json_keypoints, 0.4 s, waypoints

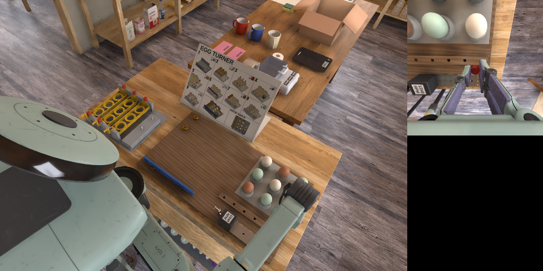R 563 -368 89, 0 0 -100, 18 -98 0, 17. Base. Camera 144 -388 985, 44 41 -80, 73 -68 4
{"arm": {"points": [562.8, -367.9, 209.0, 560.1, -350.1, 89.0, 566.7, -386.2, 89.1]}, "base": [0.0, 0.0, 0.000]}

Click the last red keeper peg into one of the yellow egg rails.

{"arm": {"points": [539.1, -277.0, 239.0, 537.5, -267.1, 119.0, 541.1, -286.8, 119.0]}, "base": [-0.5, -0.4, 0.000]}
